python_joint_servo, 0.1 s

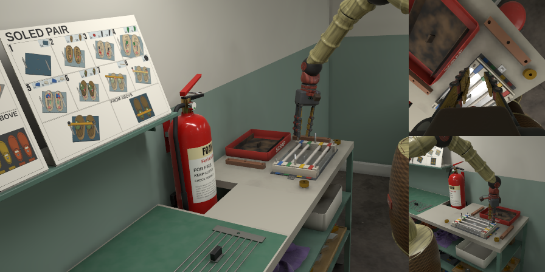R joints 45 14 45 79 13 40 7, 481 -388 83, 14 7 -99, -87 -46 -16, 38. Torso joints 210. Base. Camera 463 1263 645, 25 -91 -32, -97 -23 -9
arm.servo_j([0.780, 0.239, 0.789, 1.379, 0.234, 0.693, 0.128])
arm.gripper.move(0.038)
torso.move(0.210)
base.move(0.000, 0.000, 0.000)

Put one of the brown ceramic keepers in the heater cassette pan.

arm.servo_j([0.824, 0.331, 0.745, 1.276, 0.106, 0.788, -0.194])
